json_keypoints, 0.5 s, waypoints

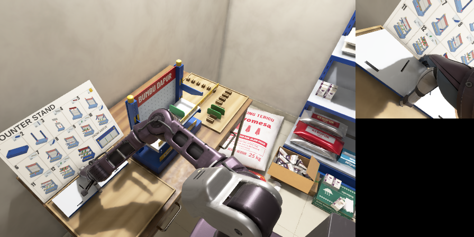R 602 -80 17, 1 1 -100, 100 -9 1, 81, tips 13 -12 101, 17 100 96, 3 99 100, -11 100 96, -24 94 81. Base. Camera 68 143 873, 36 -60 -72, -85 -52 0
{"arm": {"points": [601.4, -81.1, 136.9, 552.2, -75.7, 16.6, 652.5, -84.5, 17.3], "thumb": [13.5, -12.3, 101.1], "index": [17.1, 100.0, 96.3], "middle": [3.1, 99.0, 100.1], "ring": [-10.6, 99.8, 96.2], "little": [-23.9, 94.0, 81.4]}, "base": [0.0, 0.0, 0.000]}

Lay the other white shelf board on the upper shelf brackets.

{"arm": {"points": [598.6, -80.4, 150.8, 549.5, -75.0, 30.4, 649.7, -83.8, 31.1], "thumb": [12.1, 13.8, 105.1], "index": [16.6, 88.4, 100.8], "middle": [3.5, 83.5, 102.9], "ring": [-10.6, 94.8, 98.2], "little": [-23.9, 94.0, 81.6]}, "base": [0.0, 0.2, 0.001]}
